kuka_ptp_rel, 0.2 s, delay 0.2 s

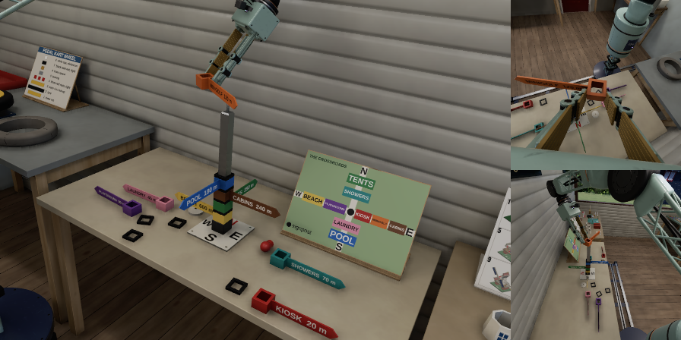R joints 45 54 53 -7 109 -17, 583 -606 532, -49 32 -81, 48 87 5, 47. Torso joints 239. Camera -446 -1372 839, 78 45 -44, 53 -84 8

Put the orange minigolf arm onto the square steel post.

PTP_REL {A1 -0.78, A2 0.59, A3 -1.00, A4 -5.25, A5 -1.06, A6 -7.03}
GRIP(33.7)
